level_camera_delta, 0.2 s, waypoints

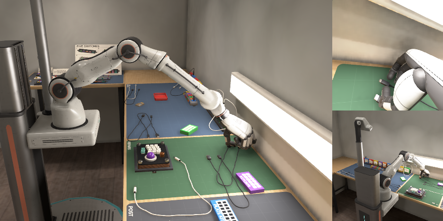R 352 658 1264, 7 98 18, 94 -1 -34, 10, tips 24 44 155, 25 89 156, 9 62 105, -14 57 94, -30 56 85. Base. Camera 659, 0 35 94, 100 -1 0

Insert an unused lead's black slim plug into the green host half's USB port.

R500501500500500500493t500505500i500495500m500501499r500500500l500500500 B500500500
